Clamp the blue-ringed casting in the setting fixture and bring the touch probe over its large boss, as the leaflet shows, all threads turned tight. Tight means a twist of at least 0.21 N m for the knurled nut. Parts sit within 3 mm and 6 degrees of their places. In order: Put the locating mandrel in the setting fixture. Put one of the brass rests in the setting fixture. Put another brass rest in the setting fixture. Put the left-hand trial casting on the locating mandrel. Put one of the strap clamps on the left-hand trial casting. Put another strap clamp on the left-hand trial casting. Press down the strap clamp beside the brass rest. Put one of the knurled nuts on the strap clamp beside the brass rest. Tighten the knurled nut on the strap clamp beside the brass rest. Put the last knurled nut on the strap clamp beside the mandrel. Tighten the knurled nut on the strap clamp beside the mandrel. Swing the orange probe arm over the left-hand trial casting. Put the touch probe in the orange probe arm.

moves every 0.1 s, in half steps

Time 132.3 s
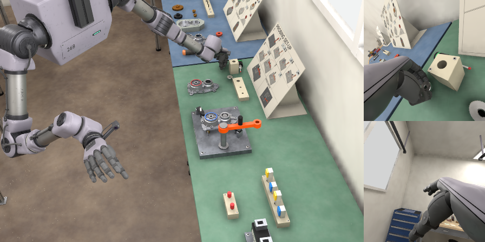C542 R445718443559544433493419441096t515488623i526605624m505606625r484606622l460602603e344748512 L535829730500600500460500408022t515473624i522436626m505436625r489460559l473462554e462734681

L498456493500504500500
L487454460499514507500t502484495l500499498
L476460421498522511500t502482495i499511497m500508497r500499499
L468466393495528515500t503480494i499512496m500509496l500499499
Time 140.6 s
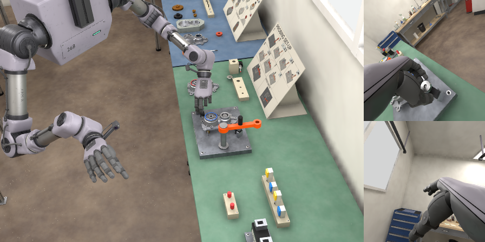C542 R445718443560544433493420441096t515488623i526605624m505606625r484606622l460602603e344748512 L502812625500600500508500600039t515480624i523426626m505426625r489460566l473462559e448730694

L498498499500410500500
L500496497498426499500
L500498497500446497500
L501500498500472497500
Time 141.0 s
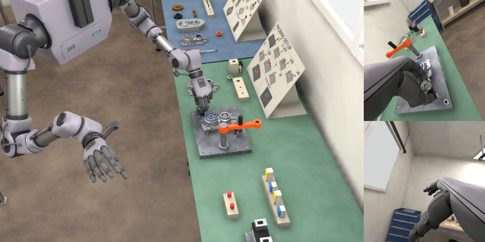C542 R445718443560544433493420441096t515488623i526605624m505606625r484606622l460602603e344748512 L502812625500600500455500589039t515480625i523426626m505426625r489460566l473462559e434732694

L500500500
hold
L500500500500500500500
hold
L497500500
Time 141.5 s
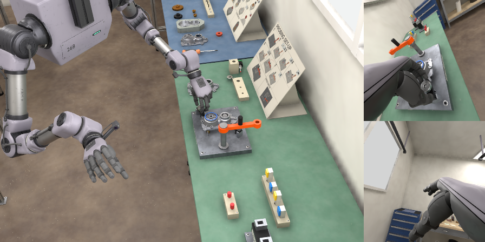C542 R445718443559544433493419441096t515488623i526605624m505606625r484606622l460602603e344748512 L502812625500600500451501587039t515480625i523426626m505426625r489460566l473462559e433733694

L482500503
L464500505
L459500507
L465502510
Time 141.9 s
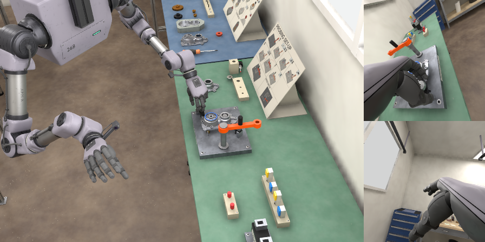C542 R445718443560544433493419441096t515488623i526605624m505606625r484606622l460602603e344748512 L496812626501600499451501587041t515480625i523426626m505421626r489460566l473462559e428731695

L476502516m500506499
L485502524m500507498
L499500526m500506498
L511502530m500507498
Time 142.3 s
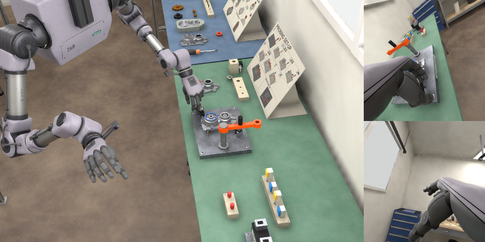C542 R445718443560544433493419441096t515488623i526605624m505606625r484606622l460602603e344748512 L492812629500600499452501588039t515480625i523426626m505425625r489460566l473462559e427727699

L523502531
L538500536
L543500527
L538504512m500496502
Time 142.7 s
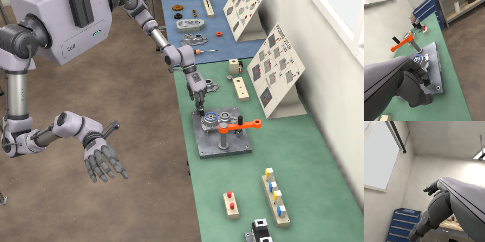C542 R445718444560544433493420441096t515488623i526605624m505606625r484606622l460602603e344748512 L497812635500600499452501588035t515480625i523430625m505431624r489460566l473462559e434722703

L537502503m500496501
L535502496i501493501
L527502484i501491501
L515502476i501490501m500499500
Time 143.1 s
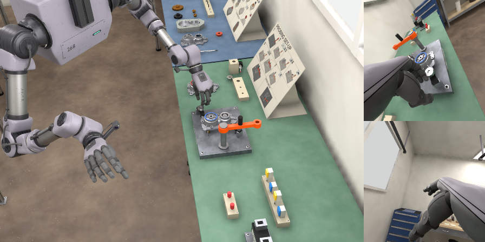C542 R445718444560544433493420441096t515488623i526605624m505606625r484606622l460602603e344748512 L504812635500600500452500588035t515480625i522433624m505427625r489460566l473462559e439724701

L504500471i501489501
L489500467i501488501
L476502466i501490501
L465504470
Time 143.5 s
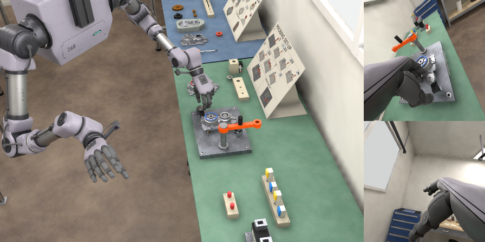C542 R445717443559544433493419441096t515488623i526605624m505606625r484606622l460602603e344748512 L503812629501600500451501587042t515480625i524419626m505427625r489460566l473462559e435729697

L465500480i500501500
L466500487i500505500m500501500
L461502496i499506500
L464502505i499506500m500506499
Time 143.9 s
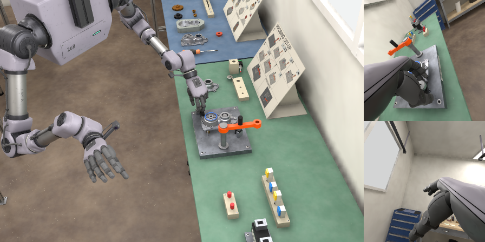C542 R445717443559544433493419441096t515488623i526605624m505606625r484606622l460602603e344748512 L496812625501600499451501587043t515480624i523423626m505421626r489460566l473462559e428731695

L476502516m500507499
L486502522m500508499
L498500527m500507499
L509500532
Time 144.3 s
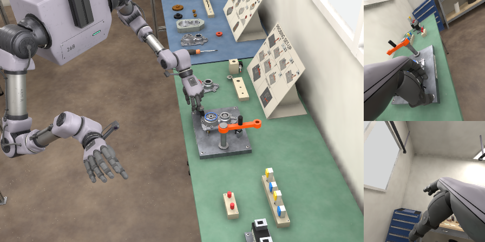C542 R445718443559544433493419441096t515488623i526605624m505606625r484606622l460602603e344748512 L492812629500600499452501588039t515480625i523427626m505426626r489460566l473462559e427728699

L522502532
L536502531
L538502523m500497501
L536502513m500495502
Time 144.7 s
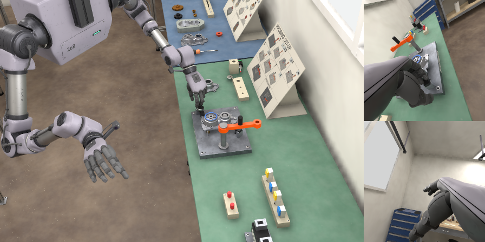C542 R445718443560544433493420441096t515488623i526605624m505606625r484606622l460602603e344748512 L497812635500600499452501588034t515480625i523430625m505432624r489460566l473462559e434723703

L537502503i500497500m500495501
L536500495i501494501m500496501
L529500485i501492501
L517500478i501490501m500499500
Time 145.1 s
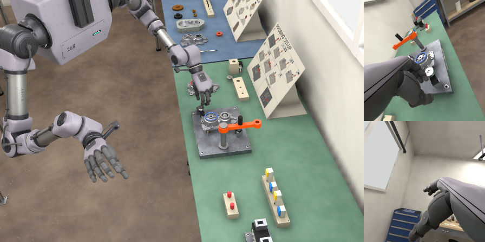C542 R445718444559544433493420441096t515488623i526605624m505606625r484606622l460602603e344748512 L504812635500600500452500588035t515480625i522433625m505427626r489460566l473462559e439724701

L504502471i501489501
L492502467i501488501
L478502465i501489501
L464502469i501494500
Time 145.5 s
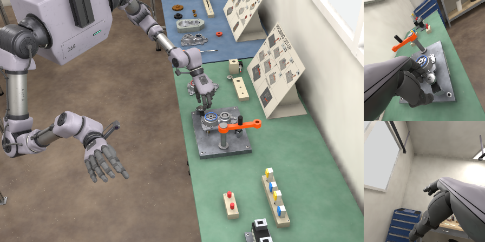C542 R445717443559544433493419441096t515488623i526605624m505606625r484606622l460602603e344748512 L503812629501600500451501587041t515480625i523420626m505427625r489460566l473462559e435729697

L465500480i500500499
L465500488i500503500
L461502496i499506500
L464504505i499506500m500506499
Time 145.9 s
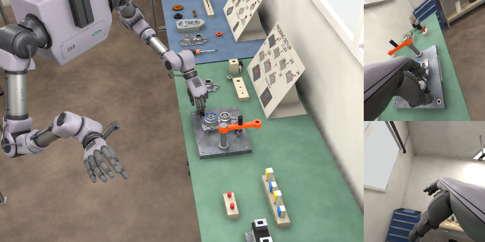C542 R445717443559544433493419441096t515488623i526605624m505606625r484606622l460602603e344748512 L496812625501600499451501587043t515480624i523422625m505421626r489460566l473462559e428732695

L476502516m500507498
L486502522m500508498
L499500528
L509500532m500506499
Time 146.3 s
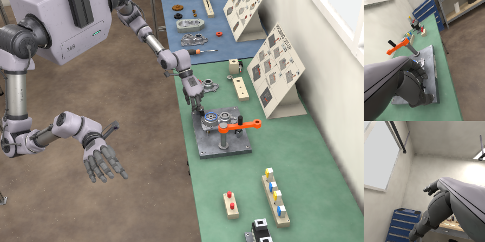C542 R445718443559544433493419441096t515488623i526605624m505606625r484606622l460602603e344748512 L492812629500600499452501588039t515480625i523426625m505426625r489460566l473462559e427728698

L524500534m500505499
L536502531
L538502523m500497501
L536504513m500495502
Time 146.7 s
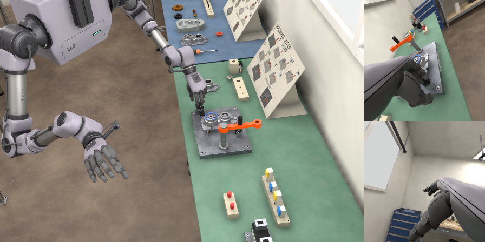C542 R445718443560544433493420441096t515488623i526605624m505606625r484606622l460602603e344748512 L497812635500600499452501588034t515480625i523429625m505432624r489460566l473462559e434723703

L539502504m500495502
L538500496i501494501m500496501
L527500484i501492502
L517500478i501491502
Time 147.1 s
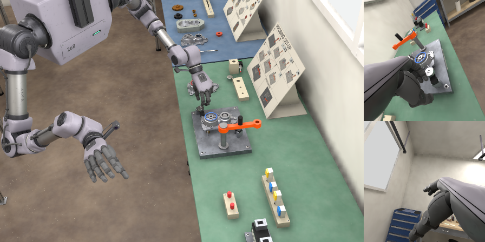C542 R445718444560544433493420441096t515488623i526605624m505606625r484606622l460602603e344748512 L504812635500600500452500588035t515480625i522433624m505427625r489460566l473462559e438724701

L504502471i501489502
L492502464i501487502
L483502456i501487501
L473504452i501492500
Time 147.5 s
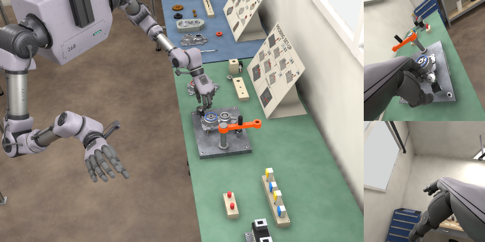C542 R445718443559544433493420441096t515488623i526605624m505606625r484606622l460602603e344748512 L504812628500600500451500587041t515480625i523421626m505426625r489460566l473462559e435730696

L485500471i500501499
Li499506499
hold
Li500504500
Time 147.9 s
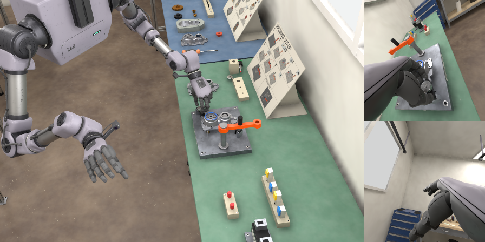C542 R445718443559544433493420441096t515488623i526605624m505606625r484606622l460602603e344748512 L502812625500600500451500587040t515480625i523425625m505426625r489460566l473462559e432733693

L500500500500494500500t500498500i500501500m500502500
L502502501500462500500t500499500m500501500
L499504502500426500500t500495499i500502499m500502499r500500499
L496504499500408500500t500499500i500501500m500501500r500501500
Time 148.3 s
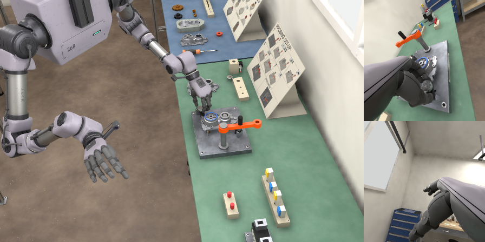C542 R445718443560544433493420441096t515488623i526605624m505606625r484606622l460602603e344748512 L502813625500600500430500571037t515479624i523426625m505428625r489460566l473462559e424737689

L500502497500406500500t500498500m500501500
L504500498501406498500t500495499i500502500m500503499r500500499l500500499
L503502500501404498500t500501500i500501500m500499500r500499500l500500501
L498502499501408498500
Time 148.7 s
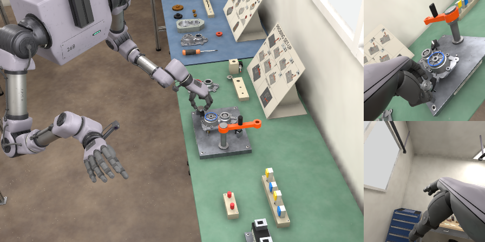C542 R445718443559544433493419441096t515488623i526605624m505606625r484606622l460602603e344748512 L502813625499600499400500508031t515475624i523428625m505430624r489460565l473462559e411747671

L501500498501410498500m500498501r500500501l500500501
L501502498501426498500
L501502498501444498500
L500500500501470498500
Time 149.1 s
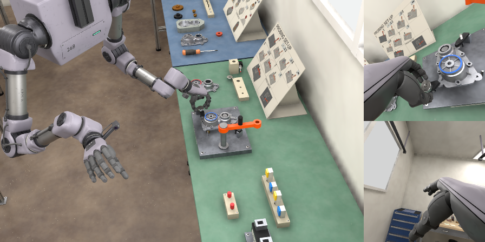C542 R445718443559544433493419441096t515488623i526605624m505606625r484606622l460602603e344748512 L502813625501600499411500455035t515478624i523428625m505428625r489460566l473462560e410752656

hold
hold
Lt500498500i500501500m500502500
Lt500495500i500504500m500505500
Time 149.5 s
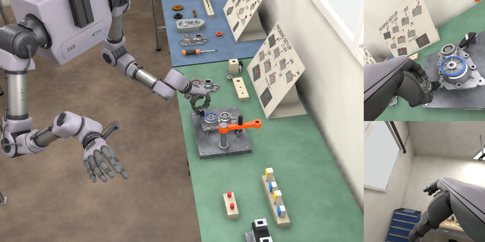C542 R445718443559544433493420441096t515488623i526605624m505606625r484606622l460602603e344748512 L502813625501600500413501451034t515477624i523428625m505429625r489460566l473462560e410752654

Lm500505500
Lt500496500i500504500m500505500
Lt500496500i500504500m500505500
Lt500501500i500504500m500505500
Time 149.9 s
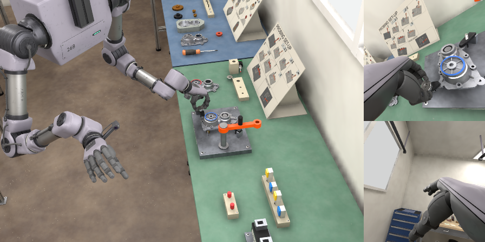C542 R445718443560544433493420441096t515488623i526605624m505606625r484606622l460602603e344748512 L502813625501600500413501451024t515474625i522433625m505435626r489460566l473462560e410752654

Li500499500m500505500
Lt500493498i500502499m500503498l500500499
Lt502480495i499508498m500508496r500500497l500500497
Lt502476493i499511497m500510495
L500500500500506500500r500500497
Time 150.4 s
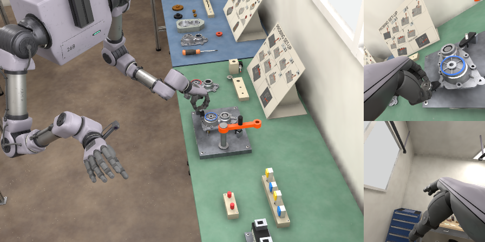C542 R445718443559544433493420441096t515488623i526605624m505606625r484606622l460602603e344748512 L502813625501600500412501452021t515471624i522434625m505437625r489460563l473462557e410752654

L502500501502538501500t502478493i499512497m500512495r500500497l500500498
L502500501502574501500t503477493r500500497l500500498
L500500500500590500500t503475492i499513497m500512495r500500497l500500498
L500500500497594500500t503472489i499514495m500513494r500500497l500500498
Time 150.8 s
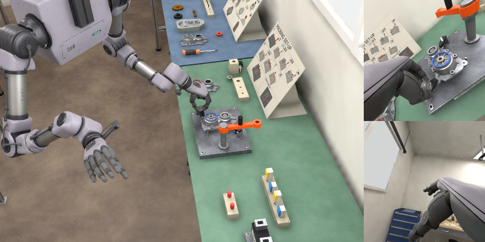C542 R445718443560544433493420441096t515488623i526605624m505606625r484606622l460602603e344748512 L502813625500600501400500504021t515471624i522434625m505437625r489460560l473462555e410748666

L500500500499592502500t503469487i499516494m500515493l500499498
L500500500500592500500r500499497l500499498
L500500500498594499500t504470488i499516495l500499498
L500500500499592502500l500499498
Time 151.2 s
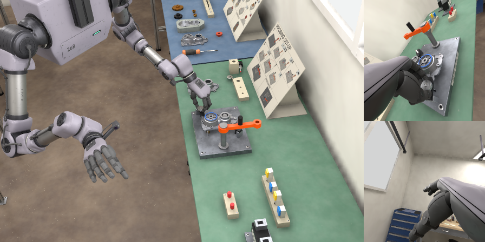C542 R445718443560544433493420441096t515488623i526605624m505606625r484606622l460602603e344748512 L502813625501600501426500567020t515471624i522434625m505437625r488459557l473461553e420740685

L498500499499594502500r500499499
L497502500499594502500
L497502500500594503500
L497502500500592503500
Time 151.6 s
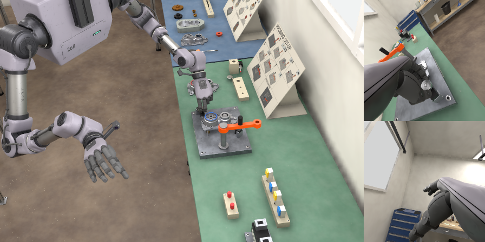C542 R445718443559544433493419441096t515488623i526605624m505606625r484606622l460602603e344748512 L503813625501600501486499599020t515471624i522434625m505437625r488458556l472461552e440731694

L497500500500594503500
L496500502500594503500
L496500502500592503500
L496502502500592503500
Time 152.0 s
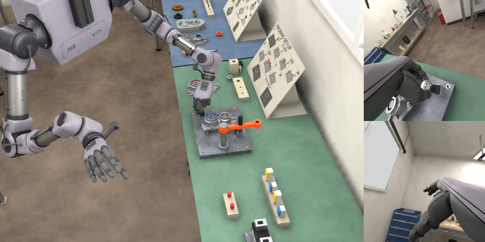C542 R445717443559544433493419441096t515488623i526605624m505606625r484606622l460602603e344748512 L503813625501600499553500585020t515471624i522434625m505437625r488458556l472461552e453735686

L496502502502592501500
L496500502502588501500
L497500503503554503500
hold
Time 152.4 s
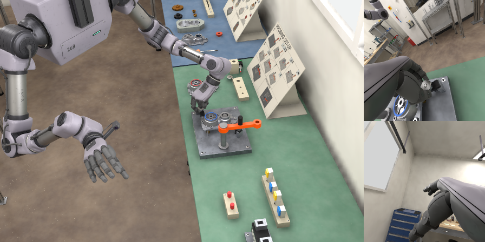C542 R445717443559544433493419441096t515488623i526605624m505606625r484606622l460602603e344748512 L503813625500600499587500549020t514471624i522434625m505437625r488458556l472461552e458743670

L497500503503502500500
hold
L499500502500500500500
Lm500514494r500499500l500499499
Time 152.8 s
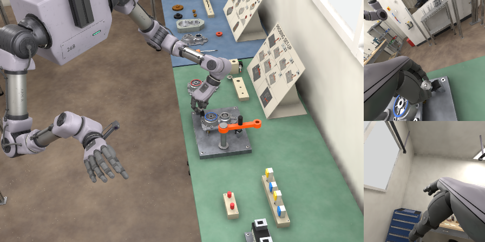C542 R445718443560544433493419441096t515488623i526605624m505606625r484606622l460602603e344748512 L503813625500600499588500548020t515471624i522434625m505437625r488458556l472460552e458744669

hold
hold
L500500500500500500500
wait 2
L499500502
Lt504471489m500513494
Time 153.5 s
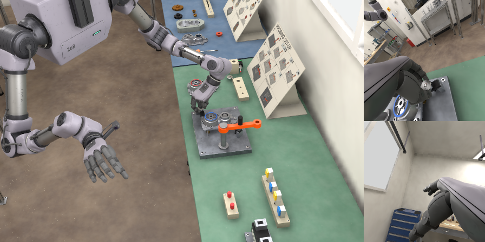C542 R445718443560544433493419441096t515488623i526605624m505606625r484606622l460602603e344748512 L503813625500600499588500548021t515472624i522434625m505437625r488457556l472460551e458744669

Lt502485496i499508498m500507498
Lt500501500i500499500m500501500
Lm500499500
Li500499500
Lt500500499i500499500m500499500
Lt500501500i500499500m500499500
Lt500505500i500495500m500494500r500500501l500500501
Lt500507500i501494500m500491499r500502505l500501504
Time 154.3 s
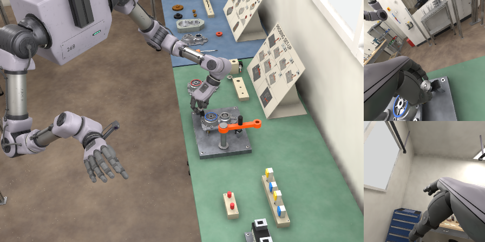C542 R445718443560544433493420441096t515488623i526605624m505606625r484606622l460602603e344748512 L502813625500600499588500548030t515476624i523429625m505432626r488457557l472460551e458744669

Lt500504500m500493499r500501505l501503505
Li500499500m500498500r500501505l501502506
L500500500501476498500i500501500r500501505
L499500502501440498500i500502500r500501504l500500503
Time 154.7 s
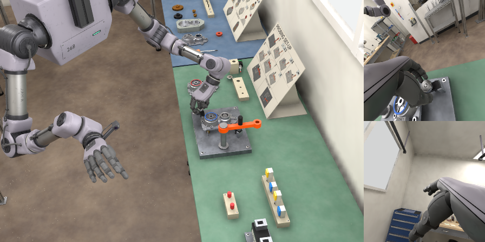C542 R445717443560544433493419441096t515488623i526605624m505606625r484606622l460602603e344748512 L503814624501600500581499559037t514479624i523427625m505428625r489459564l473462558e457743671

L496500505500416500500r500501503l500500502
L497500503499412502500
L500500500497412500500
L500500500498410499500r500500501
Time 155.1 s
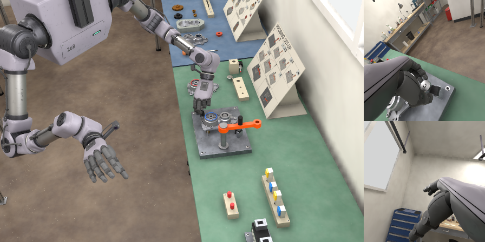C542 R445718443560544433493420441096t515488623i526605624m505606625r484606622l460602603e344748512 L502814625500600501529499596036t515479624i523428625m505428625r489460565l473462559e452734687

L499498502498408499500
L498498499498410499500
L500500497498412499500
L500500497497412497500
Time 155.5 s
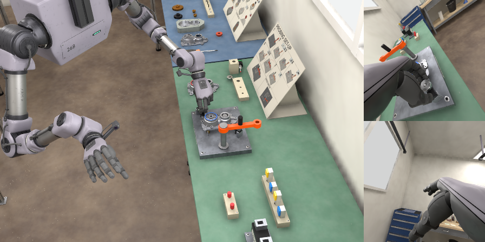C542 R445718443560544433493420441096t515488623i526605624m505606625r484606622l460602603e344748512 L502814625499600501463499593036t515479624i523428625m505428625r489460566l473462559e439732694

L498498499497412497500
L498500499500412497500
L500500497501410498500
L500500497501410498500
